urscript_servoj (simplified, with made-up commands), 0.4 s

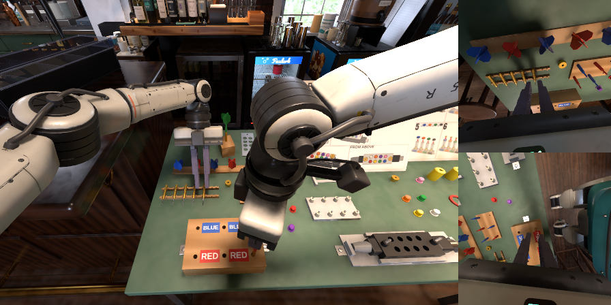R joints 121 21 -108 125 -69 70 24, 300 -48 995, 0 0 -100, -95 32 0, 20. L joints 90 3 -112 39 125 -100 37, 487 87 903, -50 -3 -87, 7 -100 0, 17. Torso joints 378. Base. Camera 152 2 1351, 72 1 -69, 2 -100 0
right: servoj([2.1075, 0.3676, -1.8776, 2.1753, -1.1987, 1.2185, 0.4232])
right: rq_move(214)
left: servoj([1.5635, 0.0585, -1.9513, 0.6762, 2.1797, -1.7520, 0.6386])
left: rq_move(222)
set_torso([0.378])
set_base([0.000, 0.000, 0.0000])

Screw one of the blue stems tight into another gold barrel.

right: servoj([2.0148, 0.4634, -1.8040, 2.0109, -1.2219, 1.3843, -0.3482])
set_base([0.000, 0.000, -0.0001])
